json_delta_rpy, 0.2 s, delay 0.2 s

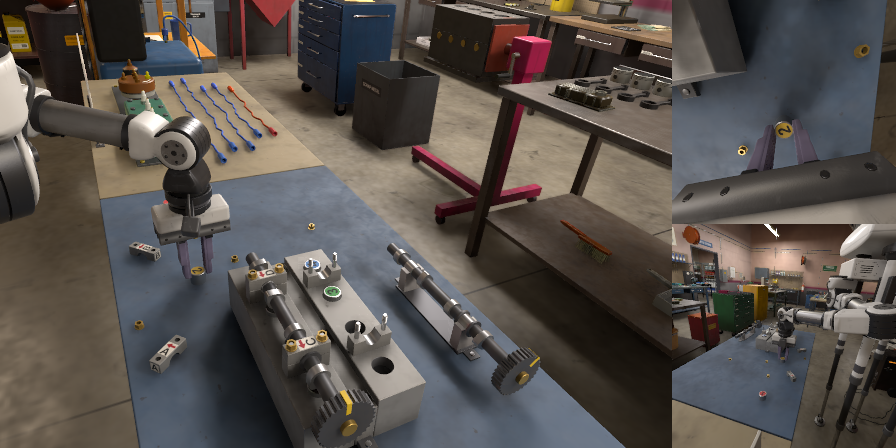R 494 147 29, 0 0 -100, -99 13 0, 24. Base. Camera 272 -499 530, 53 67 -52, 80 -59 6

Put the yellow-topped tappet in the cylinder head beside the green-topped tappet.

{"arm": {"position": {"x": 1.6, "y": -2.7, "z": 18.0}, "rotation": {"roll": 0.0, "pitch": 0.0, "yaw": -2.2}, "grip": 0.00}}
